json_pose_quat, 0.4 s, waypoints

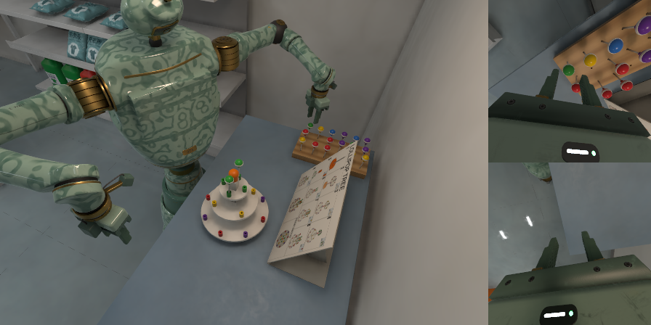R 428 -328 282, -1 2 -100, 84 54 0, 45. L 268 553 136, 2 -1 -100, 97 -24 2, 41. Base. Camera 856 -257 892, -54 39 -74, 58 81 1
{"right": {"position": [0.428, -0.328, 0.282], "rotation": [0.007, -0.477, -0.879, -0.005], "gripper": 0.045}, "left": {"position": [0.268, 0.553, 0.136], "rotation": [0.008, 0.789, 0.615, 0.004], "gripper": 0.041}, "base": [0.000, 0.000, 0.000]}

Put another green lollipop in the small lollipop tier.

{"left": {"position": [0.266, 0.550, 0.091], "rotation": [0.007, 0.789, 0.614, 0.002]}}
